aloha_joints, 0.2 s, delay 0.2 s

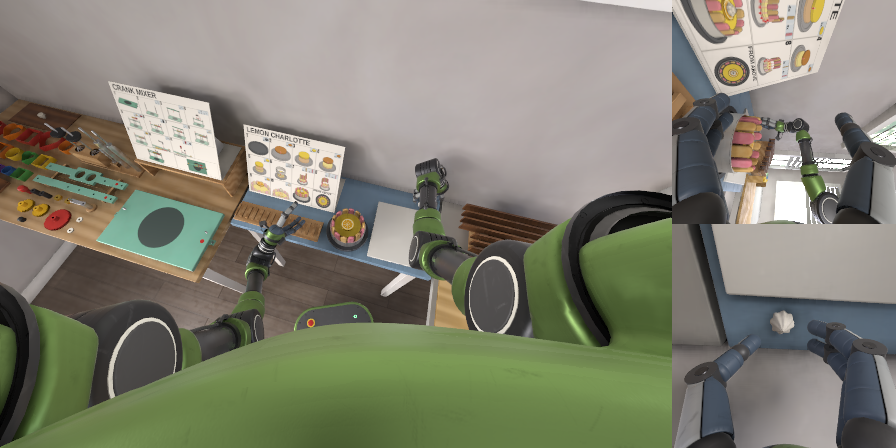R joints 21 21 62 -39 -75 -87, 560 -471 49, 11 0 -99, 24 97 2, 52, tips 0 -35 146, 12 34 146, -12 33 146. L joints 6 -1 54 142 -92 41, 511 81 152, 66 -75 1, 0 1 100, 116, tips 0 67 146, 12 -66 147, -12 -65 147. Torso joints 770. Base. Camera 94 -9 933, 41 -6 -91, -14 -99 0
[0.102, -0.012, 0.938, 2.470, -1.610, 0.713, 0.92, 0.000, 0.067, 0.146, 0.012, -0.066, 0.147, -0.012, -0.065, 0.147, 0.366, 0.367, 1.076, -0.681, -1.311, -1.523, 0.41, 0.000, -0.035, 0.146, 0.012, 0.034, 0.146, -0.012, 0.033, 0.146, 0.770, 0.000, 0.000, 0.000]

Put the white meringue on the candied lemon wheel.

[0.102, -0.012, 0.938, 2.470, -1.609, 0.713, 0.92, 0.000, 0.067, 0.146, 0.012, -0.066, 0.147, -0.012, -0.066, 0.147, 0.366, 0.371, 1.045, -0.685, -1.290, -1.505, 0.41, 0.000, -0.035, 0.146, 0.012, 0.034, 0.146, -0.012, 0.034, 0.146, 0.770, 0.000, 0.000, 0.000]
